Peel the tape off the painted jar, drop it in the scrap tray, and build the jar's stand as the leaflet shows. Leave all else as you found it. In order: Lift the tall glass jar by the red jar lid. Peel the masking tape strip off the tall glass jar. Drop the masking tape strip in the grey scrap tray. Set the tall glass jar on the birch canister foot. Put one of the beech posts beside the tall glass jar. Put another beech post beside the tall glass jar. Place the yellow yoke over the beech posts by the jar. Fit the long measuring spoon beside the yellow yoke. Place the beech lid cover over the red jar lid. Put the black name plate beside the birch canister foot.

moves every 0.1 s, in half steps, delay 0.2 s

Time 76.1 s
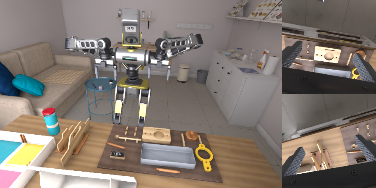C529 R451603483500600500598500482110e389559520 L534601486500600500598500483110e596546524

hold
B500500502
B501500506
B502500511
B503500517
B504500524
B505500530
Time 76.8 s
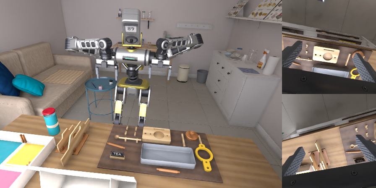C529 R453603482500600500599500485110e390559518 L536601487500600500599500485110e596546525

B505500535
R501500499 L501500501 B506500540
L501500501 B507501546
B508501551
B509500555
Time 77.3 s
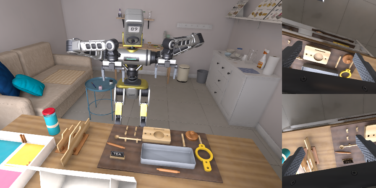C529 R465603475500600500600500497110e397559504 L547601491500600500600500498110e601546535

R501500501 B509500559
B510501564
L501500501 B510501568
B511501571
B512501575
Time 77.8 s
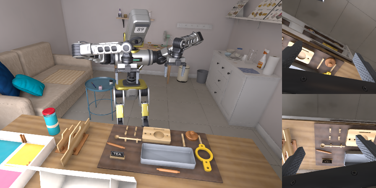C529 R488603468500600500598500519110e415559481 L564601501500600500598500520110e607546556

B512501578
B512500580
B513501582
R500500500 B513501584
B513501585
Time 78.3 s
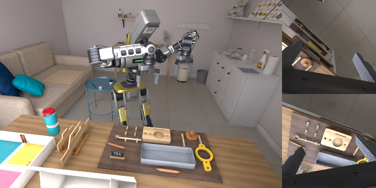C529 R518603466500600500589500547110e444559458 L582601519500600500588500547110e608546584

B513501586
B514501586
B514501587
B513501587
B513501586
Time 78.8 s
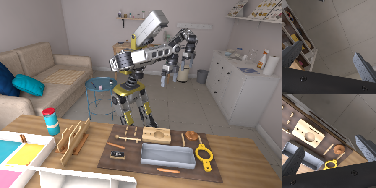C529 R552603473500600500569500572110e484559443 L596601544500600500569500572110e600546614

B513501584
B513501583
B513501581
B512501578
B511501576
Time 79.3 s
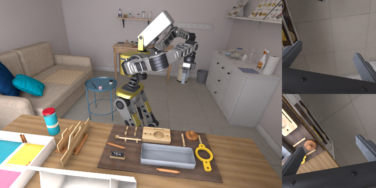C529 R581603491499600500543500590110e526559441 L600601572500600500543500590110e583546640

B511501573
B511501569
B511500565
B510500562
B509500558
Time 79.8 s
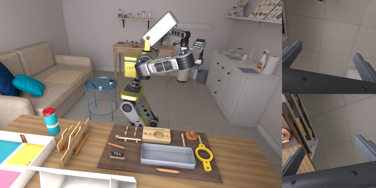C529 R601603514499600500517500599110e562559451 L597601597500600500517500599110e561546657

B508501553
R499500499 B507501547
B506500542
B506500537
L501500499 B505500532
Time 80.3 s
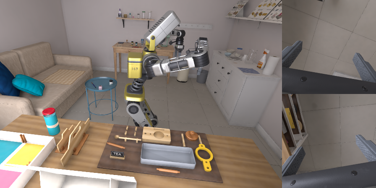C529 R611603533499600500497500600110e586559464 L590601614500600500497500600110e542546666

B504500526
B503500521
B502500515
R501500499 L501500499 B501500508
hold
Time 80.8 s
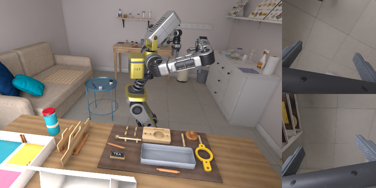C529 R614603543500600500487500599110e598559473 L586601621500600500486500599110e532546669

B501500497
B502500491
R500500500 L500500500 B503500485
B503500479
B504500473
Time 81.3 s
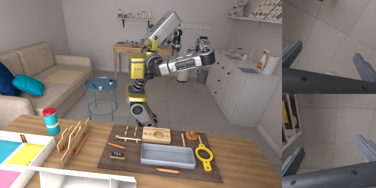C529 R615603542500600500487500599110e599559473 L587601621500600500487500599110e532546669

B505500467
R501500499 B506500462
L501500499 B507500457
R499500499 B507500452
B508499448
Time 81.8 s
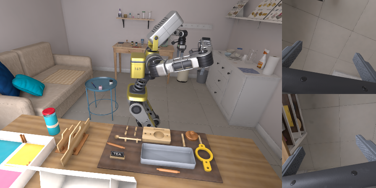C529 R616603531500600500499500600110e592559465 L598601612500600500499500600110e547546666

B509499443
B509499438
R501500499 B510500434
B511500431
L501500499 B511499428
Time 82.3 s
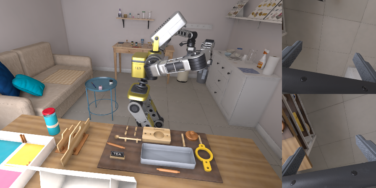C529 R614603510500600500520500598110e578559451 L613601593500600500520500598110e574546657

B511499424
R499500499 B512499421
B513499419
B513499417
B513499416
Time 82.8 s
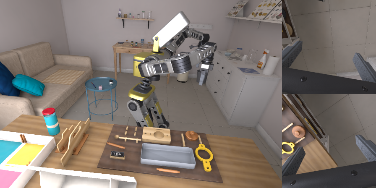C529 R604603483500600500547500588110e554559437 L627601563500600500546500589110e607546636

B513499415
B513499414
B513499413
B513499413
B513499414
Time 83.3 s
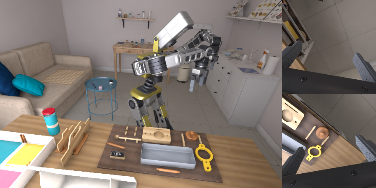C529 R586603458500600500572500569110e524559430 L633601527500600500572500569110e636546603

B513499415
B513499416
B513499417
B512499419
B512499422
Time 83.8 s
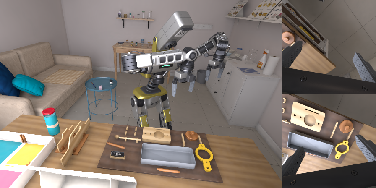C529 R560603440500600500590500543110e492559433 L626601490500600500590500543110e654546561

B511499425
B511499428
B510499431
B510500435
B509500439
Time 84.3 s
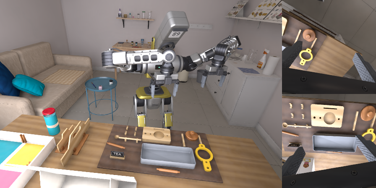C529 R533603432500600500599500516110e465559445 L611601461500600500599500516110e657546521

L501500501 B509500444
B508499448
B507499453
B507500458
R501500501 B506500463
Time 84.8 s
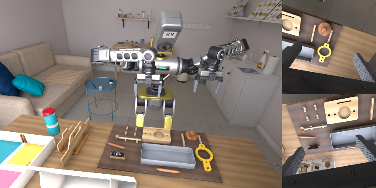C529 R512603431500600500600500494110e448559458 L594601443500600500600500494110e652546490

B505500468
B504500474
L501500501 B503500480
R501500499 B502500486
R501500499 B501500492
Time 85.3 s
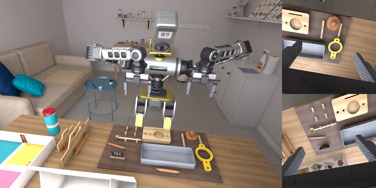C529 R500603432500600500598500482110e439559468 L583601434500600500598500482110e645546472

hold
hold
hold
hold
L501500493497498503500
L502502483492496506500
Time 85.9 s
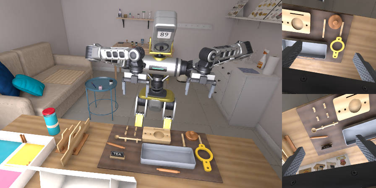C529 R498603432500600500598500480110e438559470 L581601433500600500598500480110e644546469

L503502473489496509500e512508511
L505502464485494513500e515510516
L508500453480492517500e522516520
L511498443474492520500e526524521
L514496434469490523500e529530524
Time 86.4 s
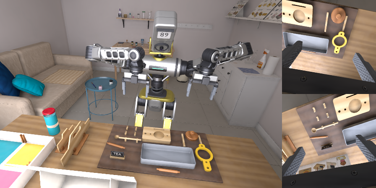C529 R498603432500600500598500480110e438560470 L582601428493599492599505484110e646548471

L516494428466490526500e532536527
L519490425462492527500e532542527
L520486421459492527500e534550525
L519480420455494529500e531558523
L518478421452498529500e529564521
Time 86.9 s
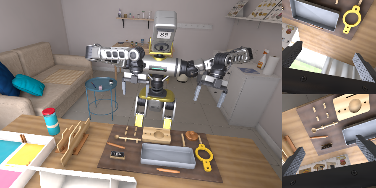C529 R498603432500600500598500480110e438559470 L586600410474589463597523488110e654557477

L512474424449500529500e526572516
L507468430446504529500e523580513
L497466438439510526500e514590502
L488464445430516515500e508596491
L476466452419522497500e498600482
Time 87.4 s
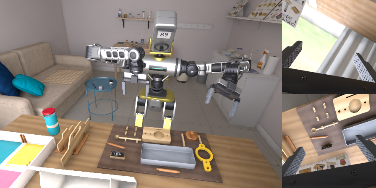C529 R498603432500600500598500480110e438559470 L590594389454555430588540474110e661574482

L470474459411522479500
L456478471409520466500
L444486484410514459500
L428484496407512459500
L411486511405510459500
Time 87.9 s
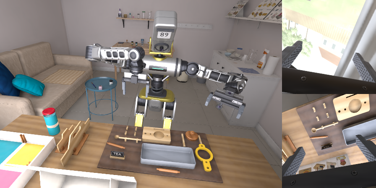C529 R498603432500600500598500480110e438559470 L583586378440502420580499440110e660599477

L399488525403508461500
L392496532405506462500e445550447
L395510532405504465500e448532447
L406528526408500468500e449520449
L416546524412500469500e452510451
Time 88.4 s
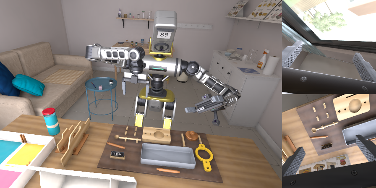C529 R498603432500600500598500480110e438559470 L559583381426464443560426469110e648617464

L422560526415502469500e455502454
L428570535415504471500e457496455
L434574540417508476500e457490458
L441574547420510478500e458486459
L451576550423514481500e461482462
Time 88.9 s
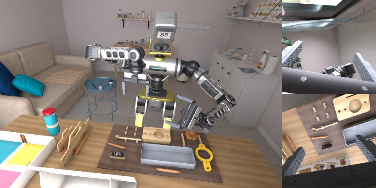C529 R498603432500600500598500480110e438559470 L536596389413455480535415538110e635620451

L464578551427518482500e463482466
L475574548433520485500e463482469
L485570546439522490500e466478472
L495564541444524493500e469478475
L503558535450524492500e472480477
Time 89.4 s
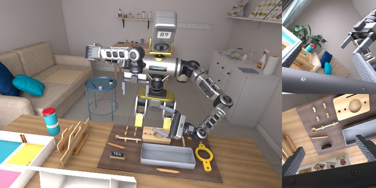C529 R498603432500600500598500480110e438559470 L524616402407471521533453582110e624616441

L508550529457522494500e476480481
L512542522464520495500e479480484
L514534518471518496500e482484487
L513528512477516498500e484490491
L510520509483512498500e488490492
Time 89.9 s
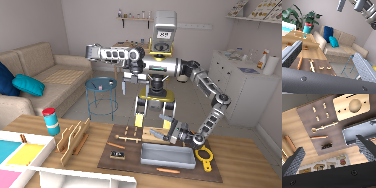C529 R498603432500600500598500480110e438559470 L525631411413491548549489587110e617611436

L507512507490508499500
L504506504496504499500
hold
hold
R476504503501530499486
